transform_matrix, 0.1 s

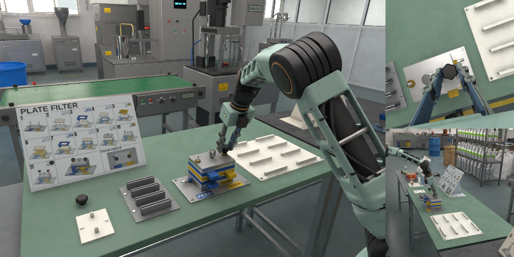R 613 -101 137, 33 -5 -94, -16 -99 0, 35. Base. Camera -54 510 577, 76 -52 -39, -56 -83 2
matrix: 0.931 -0.163 0.328 0.613 -0.154 -0.987 -0.053 -0.101 0.332 -0.002 -0.943 0.137; gripper: 0.035
base: 0.000 0.000 0.000

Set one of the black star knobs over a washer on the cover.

matrix: 0.930 -0.163 0.328 0.613 -0.154 -0.987 -0.053 -0.101 0.332 -0.002 -0.943 0.137; gripper: 0.047
